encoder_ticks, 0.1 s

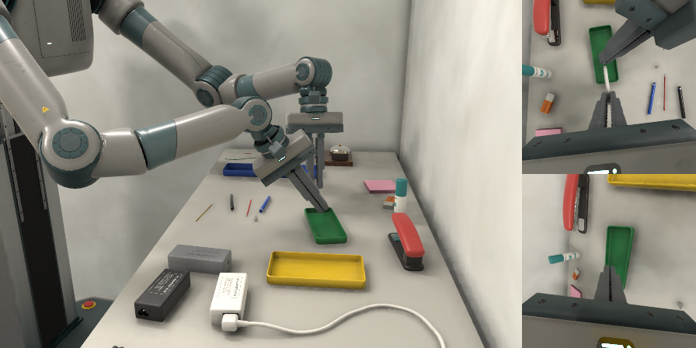R joints 42 16 -48 82 -149 66 -64, 765 -55 47, 52 28 -81, -79 -22 -58, 2. L joints 48 3 -31 65 35 -95 140, 737 38 62, 9 -24 -97, -94 -35 0, 8. Torso joints 779. Camera 924 -1041 454, -27 91 -32, 96 28 -2
2525,2235,1506,2982,353,2800,1316,2,2598,2077,1696,2782,2450,970,3639,8,779

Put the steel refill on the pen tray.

2569,2231,1502,2915,426,2845,1266,0,2596,2077,1696,2778,2448,975,3640,0,779
